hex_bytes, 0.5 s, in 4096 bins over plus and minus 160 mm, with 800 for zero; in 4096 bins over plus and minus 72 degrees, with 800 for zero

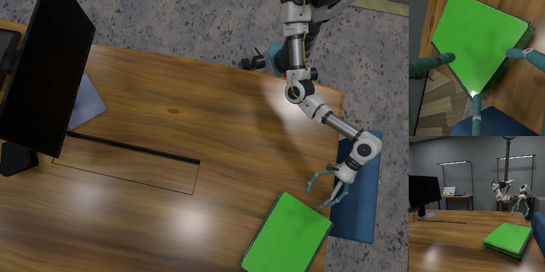R 478 1263 46, -40 67 -62, 37 74 56, 95, tips 0 -47 200, 51 30 199, -48 28 200. Base. Camera 1418, 1 97 25, 100 -1 0

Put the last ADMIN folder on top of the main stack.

80A8027FE8008008007E88007CC8017DA7E97FF8257EA7FF800800800
